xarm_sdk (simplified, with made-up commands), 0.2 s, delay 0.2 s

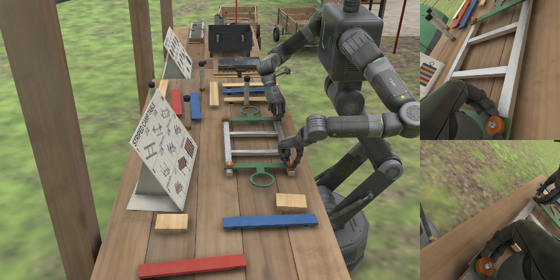R 256 11 848, 0 0 -100, -34 94 0, 21, tips 14 27 125, 23 63 126, 6 63 125, -10 43 56, -22 42 51. L 254 391 847, 0 0 -100, -65 76 0, 21, tips 15 -28 124, 24 -64 125, 7 -64 125, -10 -43 57, -22 -41 52. Base. Camera 537 1707 1717, 1 -86 -51, -100 -1 -1
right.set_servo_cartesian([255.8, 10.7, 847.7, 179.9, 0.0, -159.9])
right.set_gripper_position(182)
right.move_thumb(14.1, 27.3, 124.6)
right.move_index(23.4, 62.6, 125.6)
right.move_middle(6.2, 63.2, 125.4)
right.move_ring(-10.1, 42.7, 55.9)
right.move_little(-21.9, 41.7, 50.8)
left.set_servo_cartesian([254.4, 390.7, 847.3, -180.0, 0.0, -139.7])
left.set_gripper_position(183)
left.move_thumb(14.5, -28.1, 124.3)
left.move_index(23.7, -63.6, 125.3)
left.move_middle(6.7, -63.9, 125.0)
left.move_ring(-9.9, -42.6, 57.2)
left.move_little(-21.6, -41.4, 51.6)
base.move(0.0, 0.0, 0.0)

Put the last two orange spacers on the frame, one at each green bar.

right.set_servo_cartesian([256.2, 10.2, 850.2, 179.9, -0.1, -159.8])
right.set_gripper_position(223)
right.move_thumb(13.9, 24.3, 124.6)
right.move_index(23.7, 65.4, 125.3)
right.move_middle(6.2, 66.1, 125.4)
right.move_ring(-10.2, 42.9, 55.6)
right.move_little(-21.3, 41.3, 51.2)
left.set_servo_cartesian([254.1, 390.8, 850.3, -180.0, -0.1, -139.7])
left.set_gripper_position(224)
left.move_thumb(14.3, -25.2, 124.7)
left.move_index(22.8, -66.4, 125.5)
left.move_middle(6.7, -66.9, 125.5)
left.move_ring(-9.9, -42.6, 57.1)
left.move_little(-21.2, -41.4, 51.7)
base.move(-0.1, 0.0, 0.0)
